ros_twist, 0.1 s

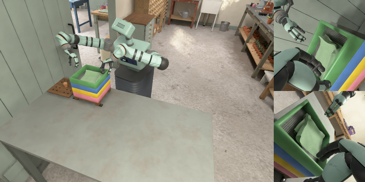R 611 -189 241, 28 4 -96, 6 100 6, 51, tips 13 8 104, 18 71 105, 4 71 105. L 555 70 242, 32 3 -95, -18 98 -3, 19, tips 13 -24 104, 17 -55 105, 4 -54 105. Base. Camera 1298 698 858, -69 -35 -63, -49 87 4

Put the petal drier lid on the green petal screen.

right_twist: {linear: {x: 0.019, y: -0.084, z: 0.006}, angular: {x: 0.13, y: 0.22, z: -0.58}}
right_gripper: {position: 0.052}
right_thumb: {thumb_x: 0.000, thumb_y: 0.000, thumb_z: 0.000}
right_index: {index_x: 0.000, index_y: 0.000, index_z: 0.000}
right_middle: {middle_x: 0.000, middle_y: 0.000, middle_z: 0.000}
left_twist: {linear: {x: -0.026, y: 0.067, z: 0.006}, angular: {x: -0.05, y: 0.10, z: -0.04}}
left_gripper: {position: 0.018}
left_thumb: {thumb_x: 0.000, thumb_y: 0.000, thumb_z: 0.000}
left_index: {index_x: 0.000, index_y: 0.000, index_z: 0.000}
left_middle: {middle_x: 0.000, middle_y: 0.000, middle_z: 0.000}
cmd_vel: {linear: {x: 0.000, y: 0.000}, angular: {z: 0.00}}
